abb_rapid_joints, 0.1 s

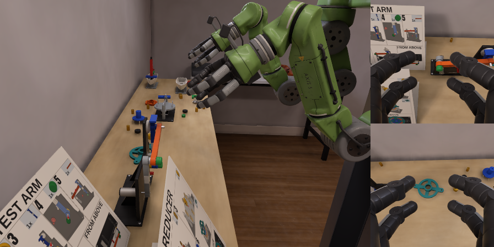R joints 4 -24 86 93 137 128 -137, 541 -217 1198, 79 -1 -61, 0 -100 1, 39, tips 18 -27 146, 18 28 147, -18 28 146, -18 -28 146. L joints 5 -27 89 91 140 124 -135, 541 217 1196, 79 0 -61, 0 -100 0, 41, tips 18 29 147, 18 -28 147, -18 -28 146, -18 28 146. Torso joints 708. Base. Camera 565 817 1375, 0 -92 -39, -100 -2 3
T_ROB_R: MoveAbsJ [3.9,-24.0,85.8,92.5,137.3,127.6,-137.4], vmax, fine, tool0;
T_ROB_R: g_MoveTo 39.2;
T_ROB_R: Set_thumb [18.3,-27.5,146.0];
T_ROB_R: Set_index [18.4,27.8,146.5];
T_ROB_R: Set_middle [-18.4,27.9,146.1];
T_ROB_R: Set_ring [-18.4,-28.2,146.1];
T_ROB_L: MoveAbsJ [4.6,-27.3,88.5,91.2,140.5,124.3,-135.4], vmax, fine, tool0;
T_ROB_L: g_MoveTo 40.5;
T_ROB_L: Set_thumb [18.4,28.6,146.8];
T_ROB_L: Set_index [18.4,-27.9,146.7];
T_ROB_L: Set_middle [-18.4,-27.6,146.3];
T_ROB_L: Set_ring [-18.4,27.9,146.5];
Set_torso [708.3];
Set_base [0.0,0.0,0.0];

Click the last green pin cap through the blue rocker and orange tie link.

T_ROB_R: MoveAbsJ [4.1,-24.0,85.8,92.4,137.5,127.7,-137.5], vmax, fine, tool0;
T_ROB_R: Set_index [18.4,27.7,146.6];
T_ROB_L: MoveAbsJ [4.3,-27.3,88.5,91.1,140.3,124.2,-135.2], vmax, fine, tool0;
T_ROB_L: Set_thumb [18.4,28.4,146.8];
T_ROB_L: Set_index [18.4,-27.7,146.7];
T_ROB_L: Set_middle [-18.4,-27.2,146.4];
T_ROB_L: Set_ring [-18.4,27.3,146.8];
Set_base [0.0,-3.0,0.0];
